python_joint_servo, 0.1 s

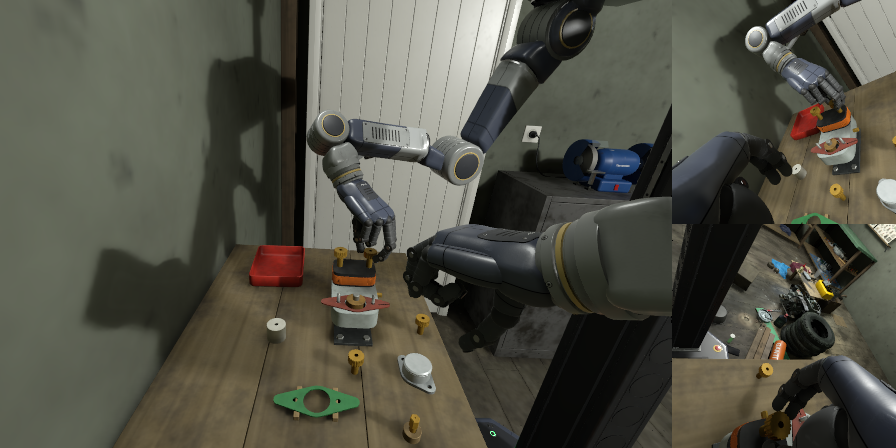R joints -8 35 -9 62 39 -114 -114, 428 -45 136, 1 0 -100, -74 67 -1, 27, tips 16 26 125, 24 69 125, 6 68 125, -10 41 57, -22 41 51. L joints -82 -57 79 101 106 -58 -69, 398 246 221, 16 -27 -95, -47 82 -31, 55, tips 15 -12 124, 24 -82 125, 6 -82 126, -10 -40 66, -21 -39 60. Torso joints 779. Base. Camera 534 518 430, -6 -92 -39, -100 4 6
right.servo_j([-0.132, 0.606, -0.158, 1.081, 0.677, -1.984, -1.981])
right.gripper.move(0.027)
right.move_thumb(0.016, 0.026, 0.125)
right.move_index(0.024, 0.069, 0.125)
right.move_middle(0.006, 0.068, 0.125)
right.move_ring(-0.010, 0.041, 0.057)
right.move_little(-0.022, 0.041, 0.051)
left.servo_j([-1.437, -0.996, 1.372, 1.764, 1.847, -1.005, -1.210])
left.gripper.move(0.055)
left.move_thumb(0.015, -0.012, 0.124)
left.move_index(0.024, -0.082, 0.125)
left.move_middle(0.006, -0.082, 0.126)
left.move_ring(-0.010, -0.040, 0.066)
left.move_little(-0.021, -0.039, 0.060)
torso.move(0.779)
base.move(0.000, 0.000, 0.000)

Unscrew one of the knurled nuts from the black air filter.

right.servo_j([-0.127, 0.488, -0.069, 1.249, 0.676, -1.874, -1.714])
right.gripper.move(0.028)
right.move_thumb(0.015, 0.025, 0.125)
right.move_ring(-0.010, 0.041, 0.062)
right.move_little(-0.021, 0.039, 0.057)
left.servo_j([-1.434, -0.996, 1.371, 1.767, 1.846, -1.004, -1.209])
left.move_ring(-0.010, -0.041, 0.066)
